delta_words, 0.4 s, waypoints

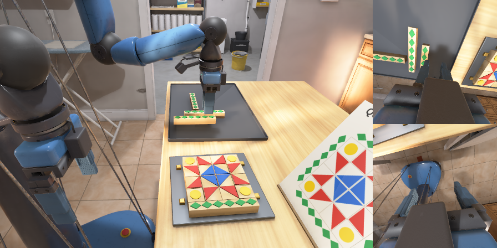R -182 298 271, 10 99 0, 2 0 -100, 94. L 71 325 637, 0 100 -1, 6 -1 -100, 30. Base. Camera 406, 1 52 85, 100 -1 0

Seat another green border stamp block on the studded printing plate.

R right 0 L left 3 down 16 away 68 tipaway 0 B500500500
